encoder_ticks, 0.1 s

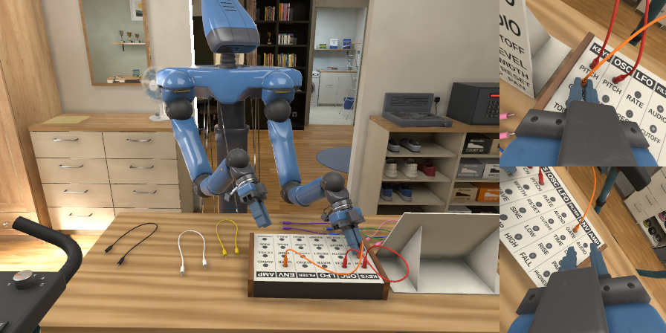R joints -33 35 98 -2 -86 -37, 634 137 965, 63 38 -68, 77 -45 46, 28. L joints 20 24 103 -2 -83 2, 648 428 883, 64 26 -72, 38 -92 0, 9. Torso joints 537. Base. Camera 1498 93 1469, -94 0 -35, 0 100 1
1673,2450,3160,2031,1066,1622,28,2274,2316,3219,2028,1104,2073,9,537,0,0,2048

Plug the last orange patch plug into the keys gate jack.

1672,2451,3162,2030,1063,1622,28,2273,2336,3212,2028,1051,2072,21,536,0,0,2048
